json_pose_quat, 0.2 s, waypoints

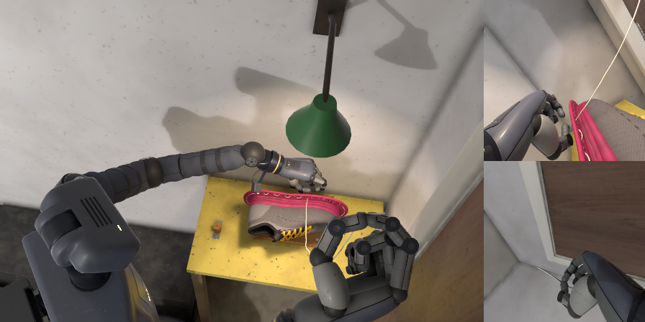R 338 -318 1072, 43 68 59, 82 -56 5, 0, tips 18 39 106, 19 51 108, 7 45 63, -10 43 56, -22 41 51. L 683 71 222, 38 -39 -84, -65 53 -54, 5, tips 17 -33 106, 18 -61 108, 6 -43 75, -10 -40 66, -21 -39 60. Base. Camera 119 -448 1487, 28 47 -83, 87 -50 1
{"right": {"position": [0.338, -0.318, 1.072], "rotation": [0.406, -0.390, -0.231, -0.794], "gripper": 0.000, "thumb": [0.018, 0.039, 0.106], "index": [0.019, 0.051, 0.108], "middle": [0.007, 0.045, 0.063], "ring": [-0.010, 0.043, 0.056], "little": [-0.022, 0.041, 0.051]}, "left": {"position": [0.683, 0.071, 0.222], "rotation": [0.095, -0.401, 0.870, -0.269], "gripper": 0.005, "thumb": [0.017, -0.033, 0.106], "index": [0.018, -0.061, 0.108], "middle": [0.006, -0.043, 0.075], "ring": [-0.010, -0.040, 0.066], "little": [-0.021, -0.039, 0.060]}, "base": [0.000, 0.000, 0.000]}

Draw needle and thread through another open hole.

{"right": {"position": [0.355, -0.298, 1.027], "rotation": [0.396, -0.443, -0.252, -0.764], "thumb": [0.020, 0.053, 0.096], "index": [0.021, 0.042, 0.103], "little": [-0.021, 0.041, 0.052]}, "left": {"thumb": [0.018, -0.032, 0.106], "index": [0.017, -0.061, 0.108], "middle": [0.006, -0.044, 0.075], "ring": [-0.010, -0.040, 0.067]}}
